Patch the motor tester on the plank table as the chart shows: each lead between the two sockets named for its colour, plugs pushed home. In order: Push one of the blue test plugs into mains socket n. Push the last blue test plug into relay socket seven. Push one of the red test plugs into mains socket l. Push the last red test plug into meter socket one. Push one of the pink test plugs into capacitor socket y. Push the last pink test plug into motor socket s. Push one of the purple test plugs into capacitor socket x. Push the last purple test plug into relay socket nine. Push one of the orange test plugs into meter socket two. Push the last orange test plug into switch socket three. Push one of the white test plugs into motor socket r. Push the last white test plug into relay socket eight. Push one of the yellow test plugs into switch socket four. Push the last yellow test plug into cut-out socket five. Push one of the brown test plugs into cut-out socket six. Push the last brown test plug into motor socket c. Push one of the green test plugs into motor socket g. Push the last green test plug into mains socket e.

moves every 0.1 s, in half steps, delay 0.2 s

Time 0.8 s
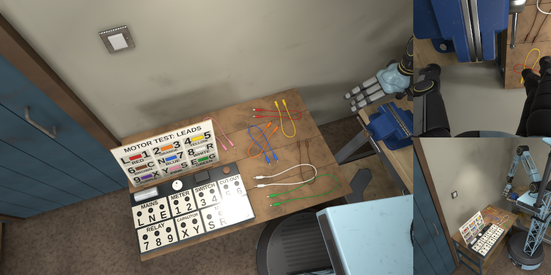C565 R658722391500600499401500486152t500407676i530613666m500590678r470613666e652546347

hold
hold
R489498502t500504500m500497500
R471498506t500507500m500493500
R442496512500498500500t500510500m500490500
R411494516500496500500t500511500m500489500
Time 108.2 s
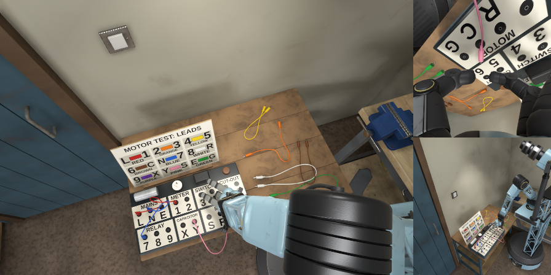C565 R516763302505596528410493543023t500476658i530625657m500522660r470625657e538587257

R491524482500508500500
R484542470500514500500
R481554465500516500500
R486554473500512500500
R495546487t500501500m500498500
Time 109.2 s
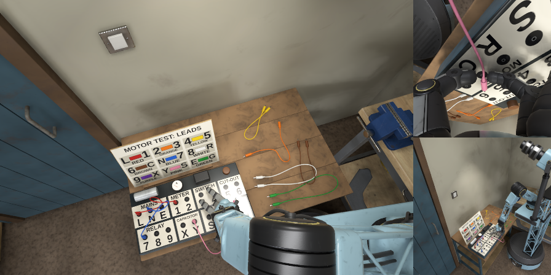C565 R512778295509596527415493552016t500479657i530625657m500518660r470625657e526600251

Rt500503501m500495500
Rt500504501m500495500
Rm500495500
Rm500495500
Rt500505500m500495500
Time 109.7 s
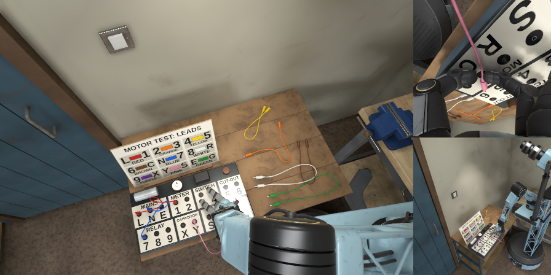C565 R512778295509596527415493553008t500480657i530625657m500511660r470625657e527600251

Rm500495500
R495506503t500505500m500495500
R495500503t500505501
R495494503
R498476501t500505500
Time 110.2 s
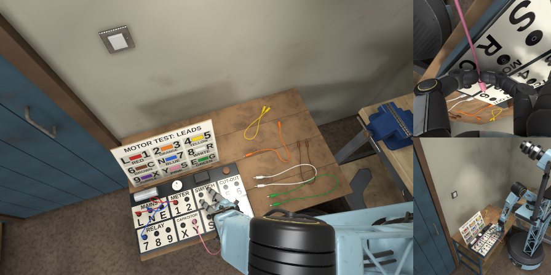C565 R512778295509596527415493553000t500483658i530625657m500505661r470625657e526600251

R503454501t500503499
R503436501t500506497i500498502m500490494r500497502
R501434502t500510494i500495505m500482488r500493506e552444520
R498448501t500514491i500492506m500477483r500493506
R500468500i500492507r500492506
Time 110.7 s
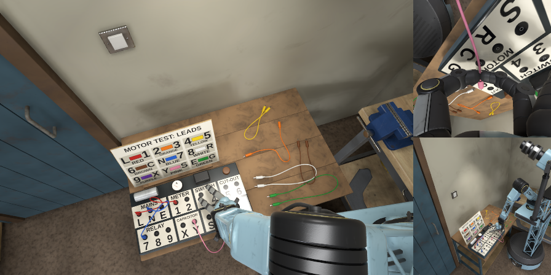C565 R512767295508596527415492553000t500485659i530624657m500506662r470623658e533592251

R502486499i500492506r500492506
R500496500i500492506r500492506
Ri500492506r500492505
R500500500i500497502r500492505
Rm500478484r500492505
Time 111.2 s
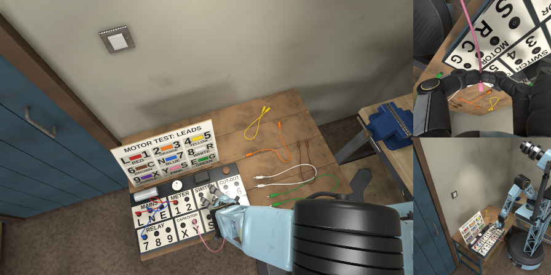C565 R512761295508596527416492553000t500486658i530609670m500505662r470612667e540586254

R498480497497498502500t500511493m500481487r500492505
R491452493490498506500t500510494i500499500m500483488r500492504
R488436491484500512500t500509495i500498501m500485490r500494503
R484434489479500515500i500497502m500486490r500495502e576444564
R479436485477498516500t500508495i500495503m500486491r500496502e576450561
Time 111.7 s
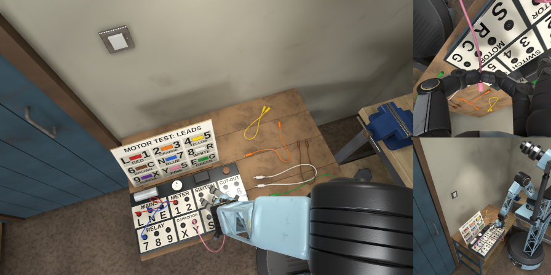C565 R510754294505597523415492553000t500486658i530607671m500505662r470599674e545581258

R482450485479498515500i500496502m500487491e562464561
R487474489479498512500i500498501e539482558
R487490489481498511500t500507496i500499501m500487492
R485494490484498512500i500497501
R488494491484500512500i500499501
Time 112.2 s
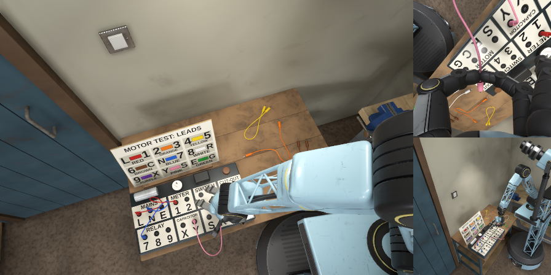C565 R505742290492600505416490553000t500485659i530602673m500505662r470595676e561570272

R487494489483500510500i500501499m500488492e521502562
R487496489483498510500i500499500e520504565
R487494489484498512500i500501499e523508570
R488496491484500512500i500499500e524512574
R488500491484500512500i500497501e521516578
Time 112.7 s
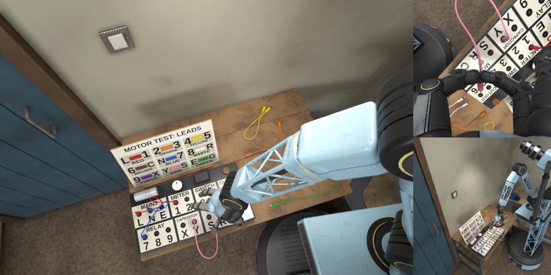C565 R501741286482598491416489553000t500485659i530600674m500505662r470595677e567570287

R488502491484498512500e520522584
R488502491484498512500i500496502e523526589
R488500491484500512500i500496501e525532592
R487500489484500512500i500497501e526536594
R487502489484498512500e528542593
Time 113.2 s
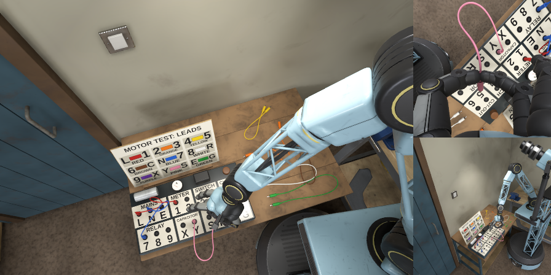C565 R498741283472593478417488554000t500485659i530597675m500505662r470595677e573574306

R487502489484498512500e528548593
R488502491481498511500e528552593
R487508489482500513500e527566600
R484514489480500514500e528582609
R483516487480498514500e531594610
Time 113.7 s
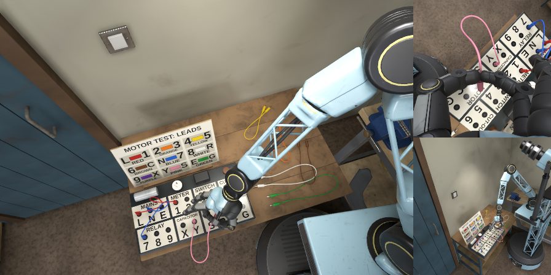C565 R493741280463586464417487555000t500485659i530595676m500505662r470595677e579585329

R484516489480498514500e531602607
R483516487480500517500e534608599
R485516486480500517500e533614590
R484526489480498514500e533628590
R488540500484500512500e528630579
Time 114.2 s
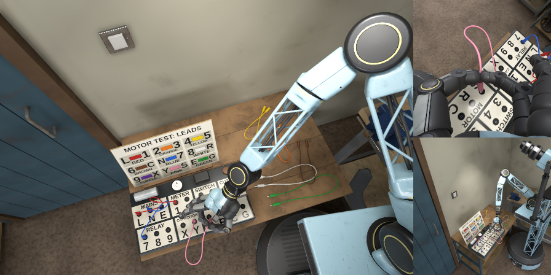C565 R489744276453573451419485556000t500485659i530595676m500505662r470595677e586608354

R488556500484500512500e530646578
R492560510487500510500e526632559
R501554521e521582534
R505540520498500501500e513544518
R504528519e508524509
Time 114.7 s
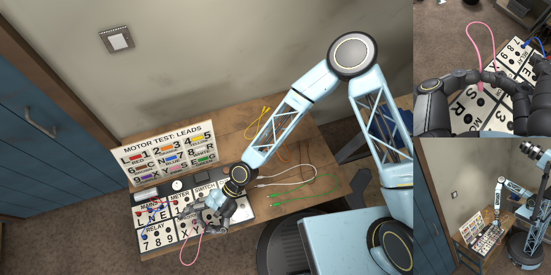C565 R486756277446561442420484557000t500485659i530595676m500505662r470595677e593640373

R503516512e501510502
hold
R500500500
hold
hold
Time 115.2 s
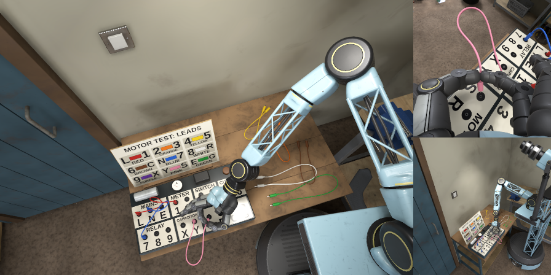C565 R486761280446561441420485558000t500485659i530595676m500505662r470595677e596647375

hold
R501506502
R501512506
R502516508
R503520510
R501520506
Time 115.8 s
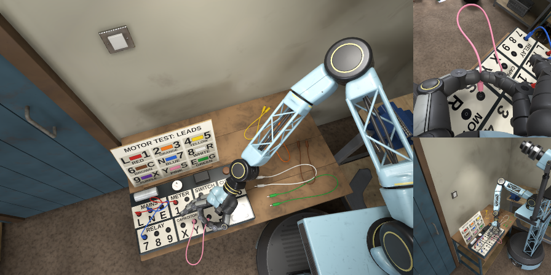C565 R486763281446561442420485558000t500485659i530595676m500505662r470595677e595648376

R498518504
R499510505
R500506512
R502504520
R505502525
